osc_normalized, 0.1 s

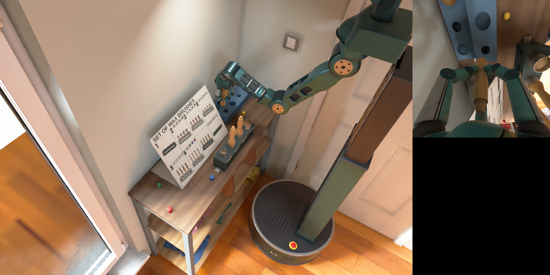R 564 8 161, 2 -1 -100, -78 63 -2, 12, tips 0 -14 151, 12 7 152, -12 7 152. Base. Camera 18 1042 1233, 34 -54 -77, -84 -54 1

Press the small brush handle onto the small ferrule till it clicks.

[-0.087, 0.142, 0.064, 0.000, 0.006, 0.066, 0.55, 0.000, 0.000, 0.000, 0.000, 0.000, 0.000, 0.000, 0.000, 0.000, 0.000, 0.000, 0.000]
